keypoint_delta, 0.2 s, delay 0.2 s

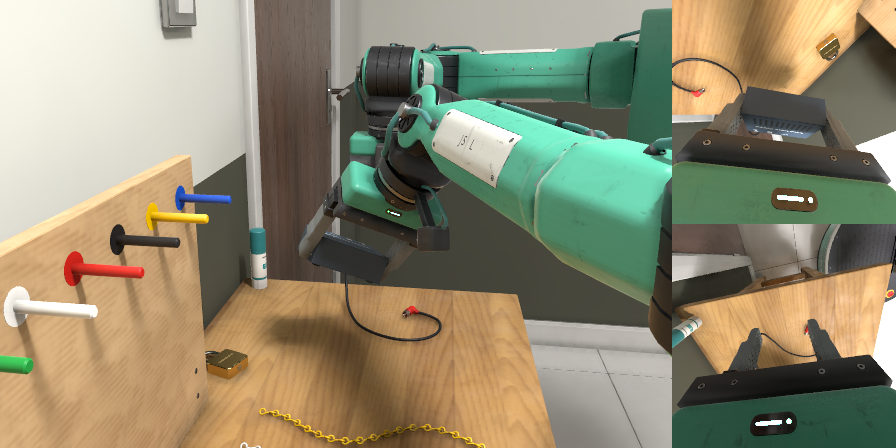R 77 277 921, -1 100 1, 98 1 -18, 60. L 10 269 715, -46 80 38, -89 -40 -24, 90. Camera 406, 0 30 95, 100 0 0

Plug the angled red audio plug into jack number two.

R537550439512500444492499556 L502496492512499520495499491
